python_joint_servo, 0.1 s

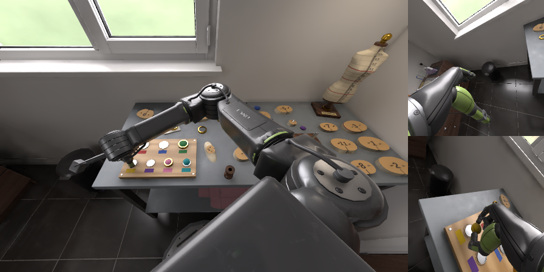R joints 83 14 -96 101 -135 83 -88, 483 36 48, 0 1 -100, 100 2 0, 13, tips 17 27 107, 17 65 108, 7 45 63, -10 43 56, -22 42 51. L joints 114 76 -70 99 88 -98 22, 424 418 361, 0 0 -100, -100 0 0, 96, tips 15 12 123, 21 -106 124, 4 -106 125, -13 -107 122, -28 -104 102. Torso joints 317. Base. Head -35 49. Camera 85 -42 522, 53 -38 -76, -57 -82 0
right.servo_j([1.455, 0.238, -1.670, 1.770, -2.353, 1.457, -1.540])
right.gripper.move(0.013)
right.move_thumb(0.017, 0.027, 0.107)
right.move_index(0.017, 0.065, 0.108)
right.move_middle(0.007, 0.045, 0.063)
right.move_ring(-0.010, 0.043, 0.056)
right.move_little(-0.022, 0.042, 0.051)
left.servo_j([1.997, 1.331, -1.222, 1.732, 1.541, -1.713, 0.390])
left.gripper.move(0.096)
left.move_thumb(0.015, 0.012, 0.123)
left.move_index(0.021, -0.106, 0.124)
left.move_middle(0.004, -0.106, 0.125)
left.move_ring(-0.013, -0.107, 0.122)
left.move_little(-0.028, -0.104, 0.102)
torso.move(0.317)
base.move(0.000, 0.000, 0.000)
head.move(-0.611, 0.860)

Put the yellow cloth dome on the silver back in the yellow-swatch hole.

right.servo_j([1.447, 0.237, -1.677, 1.765, -2.363, 1.449, -1.537])
right.gripper.move(0.000)
right.move_thumb(0.017, 0.030, 0.105)
right.move_index(0.018, 0.060, 0.106)
right.move_middle(0.007, 0.044, 0.063)
right.move_ring(-0.011, 0.043, 0.056)
right.move_little(-0.021, 0.041, 0.052)
